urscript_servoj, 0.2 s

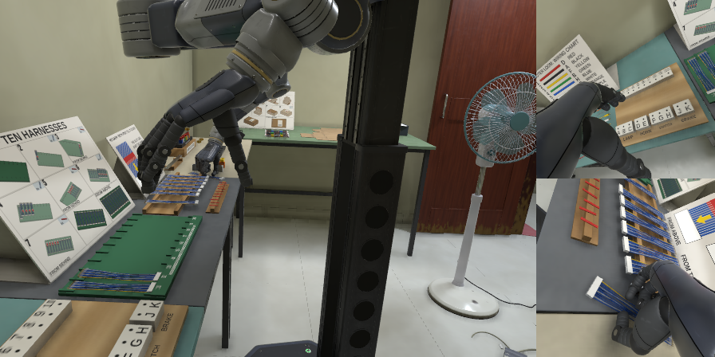R joints 98 64 -113 40 128 -71 -123, 250 -565 -9, 0 0 -100, 61 79 0, 9, tips 18 29 107, 18 63 108, 6 44 69, -10 40 61, -21 40 55. L joints -5 85 91 131 -54 -113 -118, 302 380 274, 0 0 -100, -100 0 0, 96, tips 15 12 123, 21 -106 124, 4 -106 125, -13 -107 122, -28 -104 102. Torso joints 656. Base. Camera 307 833 411, -19 -94 -28, -98 19 4
servoj([1.7046, 1.1188, -1.9790, 0.6895, 2.2298, -1.2436, -2.1414]) # right
rq_move(231) # right
set_thumb([0.018, 0.029, 0.107]) # right
set_index([0.018, 0.063, 0.108]) # right
set_middle([0.006, 0.044, 0.069]) # right
set_ring([-0.010, 0.040, 0.061]) # right
set_little([-0.021, 0.040, 0.055]) # right
servoj([-0.0944, 1.4846, 1.5822, 2.2796, -0.9360, -1.9638, -2.0568]) # left
rq_move(0) # left
set_thumb([0.015, 0.012, 0.123]) # left
set_index([0.021, -0.106, 0.124]) # left
set_middle([0.004, -0.106, 0.125]) # left
set_ring([-0.013, -0.107, 0.122]) # left
set_little([-0.028, -0.104, 0.102]) # left
set_torso([0.656])
set_base([0.000, 0.000, 0.0000])

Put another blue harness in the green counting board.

servoj([1.7041, 1.1196, -1.9790, 0.6912, 2.2291, -1.2427, -2.1387]) # right
rq_move(241) # right
set_thumb([0.017, 0.032, 0.105]) # right
set_index([0.018, 0.061, 0.107]) # right
set_middle([0.006, 0.044, 0.067]) # right
set_ring([-0.010, 0.041, 0.060]) # right
set_little([-0.021, 0.040, 0.054]) # right
servoj([-0.0957, 1.4849, 1.5817, 2.2797, -0.9362, -1.9633, -2.0558]) # left
